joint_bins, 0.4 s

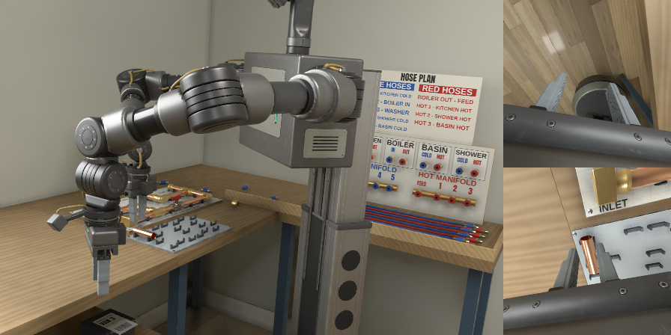R joints 83 35 -110 118 -71 -16 45, 415 -233 56, 0 0 -100, -80 -60 0, 26. L joints 91 29 -114 81 -67 5 -36, 580 278 92, 0 0 -100, 2 -100 0, 60. Torso joints 777. Base. Camera 697 1273 542, -38 -90 -20, -92 38 7

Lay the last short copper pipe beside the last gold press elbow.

120 125 121 117 139 121 119 60 129 128 128 129 128 128 128 140 127 128 128 128
